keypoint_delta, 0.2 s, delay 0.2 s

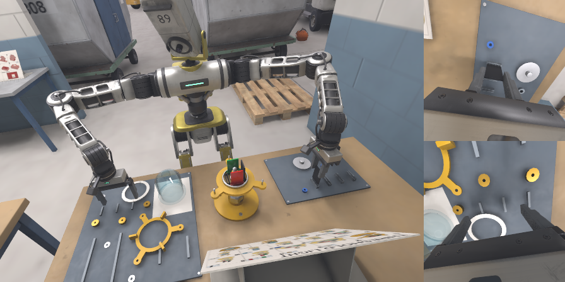R -414 625 473, 3 100 -9, -99 1 -16, 110. L 331 593 521, 0 100 0, -15 0 99, 39. Base. Camera 676, -6 63 78, 100 10 0

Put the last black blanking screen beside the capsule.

R500500500 L440446490501499490498499510 B500500500
